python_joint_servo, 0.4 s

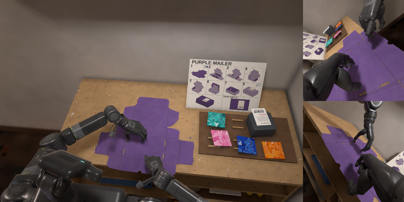R joints 7 60 -41 137 16 -52 41, 331 -171 30, 16 9 -98, 87 46 19, 28, tips 16 17 107, 16 77 107, 6 43 74, -10 41 66, -21 39 60. L joints 64 10 -69 69 82 -65 -41, 490 -71 46, -1 2 -100, -1 100 2, 62, tips 15 -9 125, 21 -85 125, 4 -86 125, -12 -86 122, -28 -88 109. Torso joints 321. Base. Camera -199 -300 1241, 62 11 -77, 12 -99 -5
right.servo_j([0.116, 1.053, -0.718, 2.397, 0.286, -0.906, 0.723])
right.gripper.move(0.028)
right.move_thumb(0.016, 0.017, 0.107)
right.move_index(0.016, 0.077, 0.107)
right.move_middle(0.006, 0.043, 0.074)
right.move_ring(-0.010, 0.041, 0.066)
right.move_little(-0.021, 0.039, 0.060)
left.servo_j([1.112, 0.179, -1.211, 1.205, 1.438, -1.133, -0.717])
left.gripper.move(0.062)
left.move_thumb(0.015, -0.009, 0.125)
left.move_index(0.021, -0.085, 0.125)
left.move_middle(0.004, -0.086, 0.125)
left.move_ring(-0.012, -0.086, 0.122)
left.move_little(-0.028, -0.088, 0.109)
torso.move(0.321)
base.move(0.000, 0.000, 0.000)

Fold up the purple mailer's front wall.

right.servo_j([0.104, 1.052, -0.723, 2.389, 0.268, -0.891, 0.717])
right.move_index(0.016, 0.077, 0.108)
right.move_middle(0.006, 0.043, 0.075)
right.move_ring(-0.010, 0.041, 0.067)
left.servo_j([1.100, 0.179, -1.214, 1.201, 1.433, -1.123, -0.725])
left.move_little(-0.028, -0.087, 0.109)
